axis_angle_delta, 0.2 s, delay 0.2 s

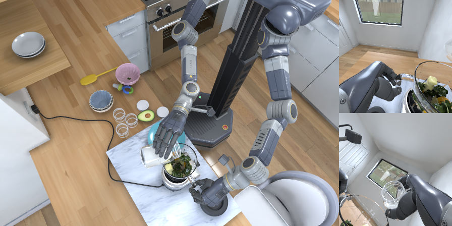R 674 349 438, 69 45 -57, 48 30 82, 69, tips 15 6 124, 21 88 125, 4 90 125, -12 89 122, -28 86 109. L 648 490 317, 28 -54 -79, -88 -47 0, 10, tips 15 -30 124, 21 -57 126, 4 -54 125, -12 -49 122, -28 -51 109. Camera 821 534 1210, -27 -35 -90, -83 56 3

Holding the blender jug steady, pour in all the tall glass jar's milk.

right position: -0.4 0.3 -0.2; rotation: -0.74 -0.65 0.17 11.1; gripper: 5.4; thumb: 0.0 3.3 -0.5; index: -0.1 -1.7 -0.1; middle: 0.1 -1.0 -0.1; ring: 0.0 -0.4 0.0
left position: 0.0 0.0 0.0; gripper: 0.0; thumb: 0.1 -1.3 -0.4; index: 0.0 1.2 -0.4; middle: 0.0 0.1 0.0; ring: 0.0 0.0 0.0; little: 0.0 0.0 0.0
